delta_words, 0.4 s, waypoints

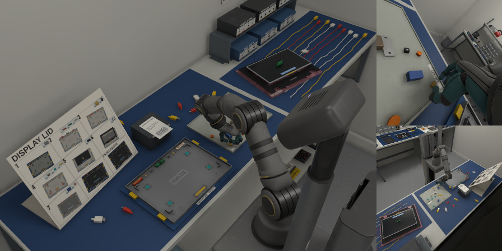R 168 1150 1130, 0 100 0, 96 0 -29, 10, tips 14 23 90, 15 56 91, 5 36 63. Base. Camera 1169, 0 68 73, 100 0 0

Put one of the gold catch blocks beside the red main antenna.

R down 14 away 2 ccw 1 close 1t500500500i499500500m500500500 B500500500
